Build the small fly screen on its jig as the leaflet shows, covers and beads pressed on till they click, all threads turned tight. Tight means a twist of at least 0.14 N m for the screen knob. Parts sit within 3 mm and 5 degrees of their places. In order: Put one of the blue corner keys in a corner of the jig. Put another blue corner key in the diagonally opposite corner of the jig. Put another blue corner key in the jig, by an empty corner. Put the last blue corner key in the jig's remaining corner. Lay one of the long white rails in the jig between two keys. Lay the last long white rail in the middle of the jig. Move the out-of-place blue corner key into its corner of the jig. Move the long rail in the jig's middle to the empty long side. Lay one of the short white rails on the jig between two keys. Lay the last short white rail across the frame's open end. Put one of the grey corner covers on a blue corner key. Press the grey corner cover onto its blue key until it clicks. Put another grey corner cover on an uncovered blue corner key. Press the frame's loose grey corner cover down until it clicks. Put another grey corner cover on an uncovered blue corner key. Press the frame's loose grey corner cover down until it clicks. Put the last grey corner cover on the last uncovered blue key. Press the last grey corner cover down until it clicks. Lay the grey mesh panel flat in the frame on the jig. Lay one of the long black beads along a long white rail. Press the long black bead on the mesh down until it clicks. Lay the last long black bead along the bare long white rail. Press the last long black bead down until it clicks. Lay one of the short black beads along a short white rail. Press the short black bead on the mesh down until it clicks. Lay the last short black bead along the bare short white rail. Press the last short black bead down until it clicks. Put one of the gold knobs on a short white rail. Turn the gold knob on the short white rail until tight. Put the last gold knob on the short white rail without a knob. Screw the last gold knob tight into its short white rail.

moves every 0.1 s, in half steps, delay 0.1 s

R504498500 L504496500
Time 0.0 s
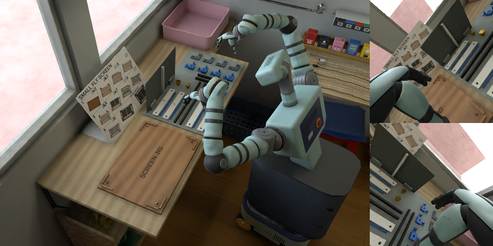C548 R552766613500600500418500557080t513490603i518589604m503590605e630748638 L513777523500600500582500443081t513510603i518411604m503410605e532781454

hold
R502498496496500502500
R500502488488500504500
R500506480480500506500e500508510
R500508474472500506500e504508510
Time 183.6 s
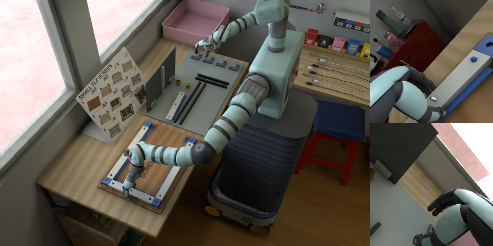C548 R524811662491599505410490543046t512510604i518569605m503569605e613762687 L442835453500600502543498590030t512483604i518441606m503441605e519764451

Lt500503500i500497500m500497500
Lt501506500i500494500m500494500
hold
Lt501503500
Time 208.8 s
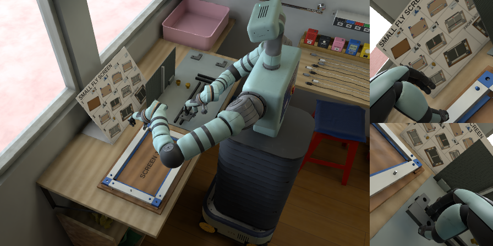C548 R507824553499600500410500544017t512525604i517554605m503554605e565800608 L446811523490599504590510457042t512488605i518434605m503434605e490756443

B492564501
B492567501
B491569500
B491570500
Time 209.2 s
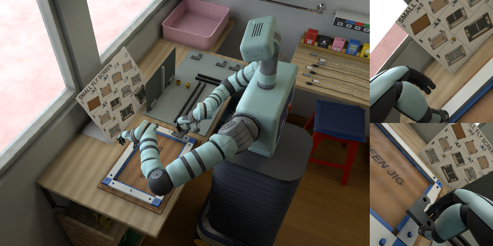C548 R497824525500600500410500543017t512525604i517554605m503554605e556800581 L437811495490599504590510457042t512488605i518434605m503434605e482756415

B491570501
B491569501
B492568501
B492566500
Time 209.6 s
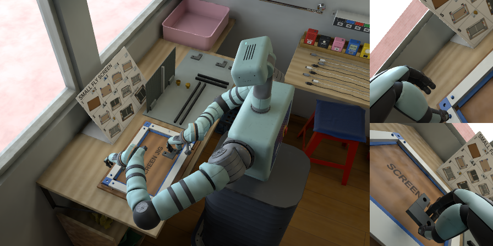C548 R488824495500600500410500543017t512525604i517554605m503554606e546800551 L427811465491599504590510458042t512488605i518434605m503434605e472756385

B492562500
Rt499515495i500489496 B493558501
B493554501
B494549500
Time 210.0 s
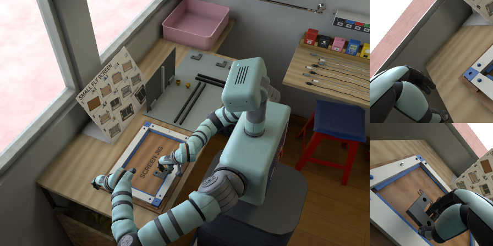C548 R479824469500600500410500543017t512524604i517554605m503554606e537800525 L418811439491599504590510458042t512488605i518434605m503434605e463756359

B495544500
Rt502516495i500491497 B495537500
B496530500
B497524501
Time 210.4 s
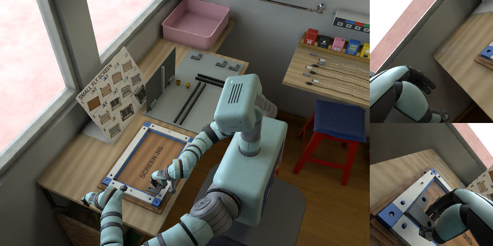C548 R473824451500600500410500543017t510524604i518553605m503554606e531800506 L413812421491599505590510458042t512488605i518434605m503434605e457756340

B498517501
B499509500
hold
Rt503516495
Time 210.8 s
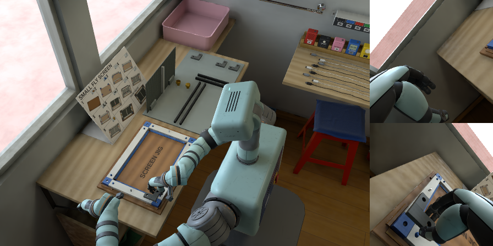C548 R471824445500600500410500543017t511524604i518553605m503554606e529800499 L411811415491599505590510458042t512488605i518434605m503434605e455757333

hold
hold
hold
hold
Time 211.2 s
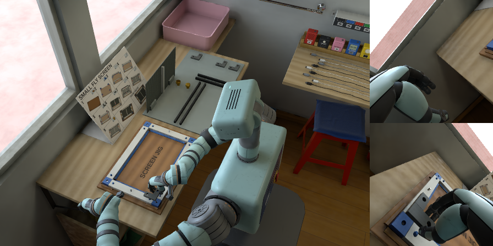C548 R472824446500600500410500543017t511524604i518553605m503554606e528800498 L411811415490599504590510458042t512488605i518434605m503434605e455756332

hold
hold
hold
Rt503516495
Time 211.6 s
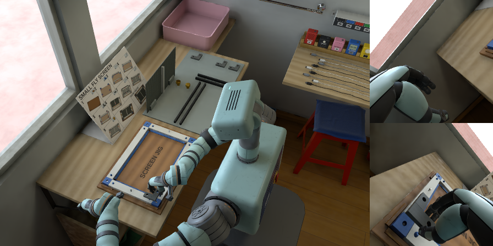C548 R472824445500600500410500543017t511524604i518553605m503554606e528800498 L411811415491599504590510458042t512488605i518434605m503434605e455756332

R504502502500498500500
R508514504502492502500
R512520506502490504500
R512520506502492502500
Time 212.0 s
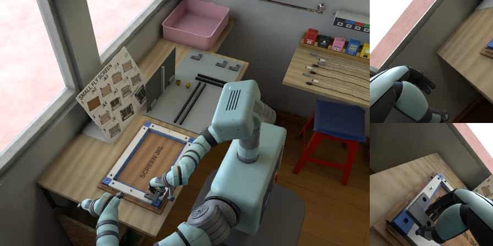C548 R472826446499600501408498539017t513524604i518553605m503554605e529800500 L411811415491599504590510458042t512488605i518434605m503434605e455756332

R510514506
R506506504
hold
hold
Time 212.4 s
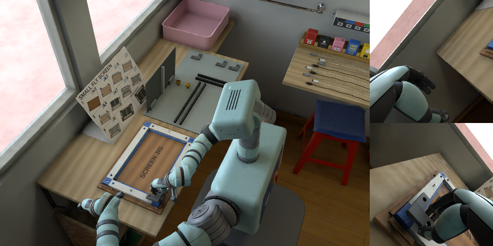C548 R474829447498600502407498537017t513524604i518553605m503554605e530799503 L411811415490599504590510458042t512488605i518434605m503434605e455756332

hold
hold
hold
R502496502
R504496504
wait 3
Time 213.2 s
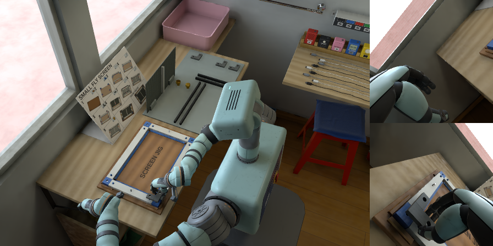C548 R474829447498600502407498537017t513524604i518553605m503554605e530799504 L411811415490599504590510458042t512488605i518434605m503434605e455756332

R500498498500502500500
R500502496502504496500
R500504496502506496500
R500506498
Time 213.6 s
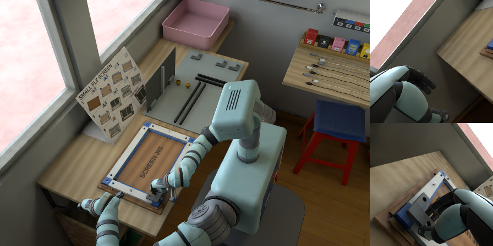C548 R474830447500600503408499539017t513524604i518553605m503554605e530800502 L411811415490599504590510458042t512488605i518434605m503434605e455756332

R502508502
R502508502
R502506500
Re494494504
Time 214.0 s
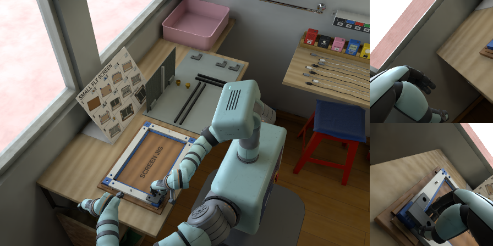C548 R473832447500600503408499540017t512524604i518553605m503554605e530800501 L411811415490599504590510458042t512488605i518434605m503434605e455756332

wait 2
Rt502513497i499493498m501495498
Rt501505499i500497499m500498499
Rt500499500i500501500m500501500
Rt500499500
Rt500498500i500502500m500502500
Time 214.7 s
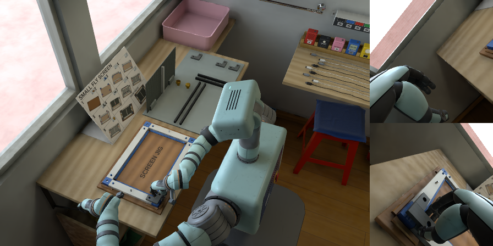C548 R473832446500600503408499540020t512522605i518555605m503555606e529799502 L411811415490599504590510458042t512488605i518434605m503434605e455756332

Rt500498500i500502500m500503500
Rt500495500i500505500m500506500
Ri500505500m500506500
hold
Rt501499500
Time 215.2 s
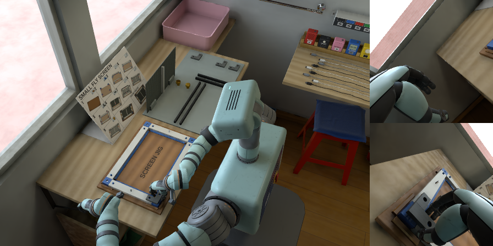C548 R473832446500600503408499540027t512519605i518558605m503559606e529799502 L411811415491599504590510458042t512488605i518434605m503434605e455756332

hold
hold
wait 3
R502490502
R502482502
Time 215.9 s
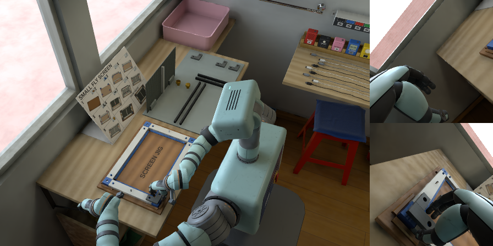C548 R473832446500600503408499540031t513517605i518561605m503562605e529799502 L411811415490599504590510458042t512488605i518434605m503434605e455756332

R504478500
R502478500t500503500i500499501m501497500
R498484496t500506500i500496501m501494500
R496494490i500496500
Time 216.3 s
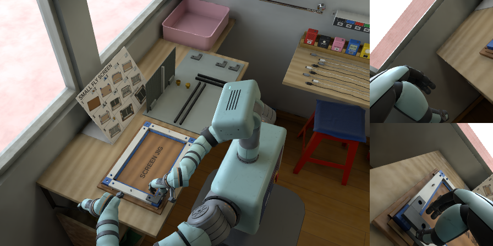C548 R473828446500600503408499540029t513519605i518561605m503561606e529800501 L411811415490599504590510458042t512488605i518434605m503434605e455756332

R494498488498500500500t500505500i500493500m500494500
R492498488t500504500i500493500m500494500
R492498488498500500500t500504500i500494500m500494500
R492500488496500500500t500504500i500493500m500494500
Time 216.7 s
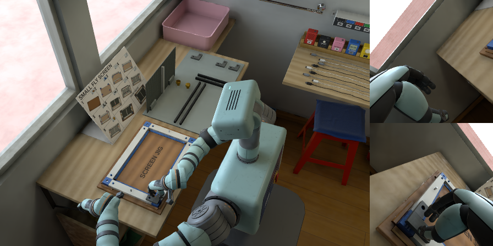C548 R471828444501600502408500540017t513524605i518554606m504554606e528800498 L411811415490599504590510458042t512488605i518434605m503434605e455756332

R496498492t500504500i500493500m500494500
Rt500505500i500493500m500494500
Rt500505500i500493499m500494499
Rt500505500m500495499
